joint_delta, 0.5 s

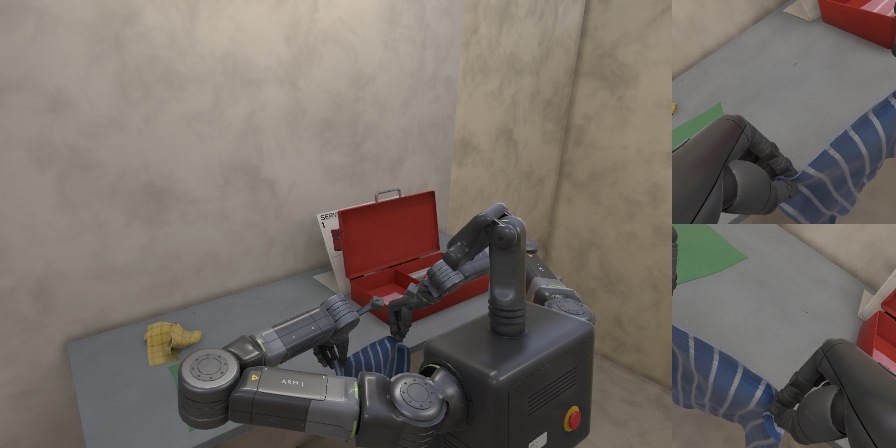R joints 102 40 -83 136 65 -83 93, 385 -46 97, -7 20 -98, 99 15 -4, 0, tips 9 40 124, 18 43 123, 4 53 128, -13 47 122, -28 49 109. L joints 114 58 -97 140 70 -69 83, 387 127 95, -7 -20 -98, -99 15 4, 0, tips 14 -41 125, 20 -53 126, 4 -49 126, -13 -47 122, -28 -49 109. Torso joints 206. Base. Camera -382 650 782, 78 -52 -34, -56 -83 -1

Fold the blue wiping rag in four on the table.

R438501446429416570453500t508521491i501493497m501489495r500500500l500500500 L419478461428409560477500t503476489i500515494m501508496r500499500l500499500 B500500500
